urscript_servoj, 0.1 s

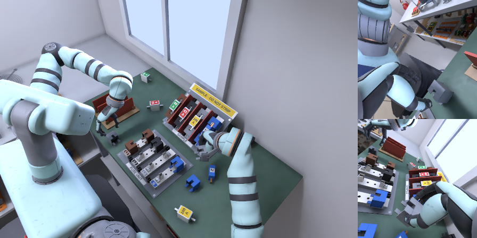R joints 67 64 -23 108 -109 97 149, 495 -161 147, -14 13 -98, 49 87 4, 33, tips 13 17 104, 18 62 105, 3 62 105. L joints 109 77 -86 127 -74 107 26, 321 184 89, -2 -15 -99, 100 -7 -1, 45, tips 12 -11 105, 18 -68 105, 4 -68 105. Torso joints 157. Base. Camera 144 -422 803, 44 49 -76, 74 -67 0
servoj([1.1770, 1.1116, -0.4027, 1.8862, -1.8965, 1.7007, 2.5963]) # right
rq_move(152) # right
set_thumb([0.013, 0.017, 0.104]) # right
set_index([0.018, 0.062, 0.105]) # right
set_middle([0.003, 0.062, 0.105]) # right
servoj([1.8952, 1.3420, -1.5070, 2.2130, -1.2977, 1.8649, 0.4583]) # left
rq_move(113) # left
set_thumb([0.012, -0.011, 0.105]) # left
set_index([0.018, -0.068, 0.105]) # left
set_middle([0.004, -0.068, 0.105]) # left
set_torso([0.157])
set_base([0.000, 0.000, 0.0000])

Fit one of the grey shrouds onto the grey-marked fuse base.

servoj([1.2425, 1.0285, -0.4555, 1.9414, -1.8539, 1.7368, 2.5494]) # right
rq_move(200) # right
set_thumb([0.014, 0.030, 0.102]) # right
set_index([0.017, 0.053, 0.103]) # right
set_middle([0.003, 0.056, 0.103]) # right
servoj([1.8457, 1.3944, -1.5077, 2.2368, -1.2852, 1.7758, 0.5492]) # left
rq_move(111) # left
set_thumb([0.012, -0.010, 0.105]) # left
set_base([0.000, 0.000, 0.0001])
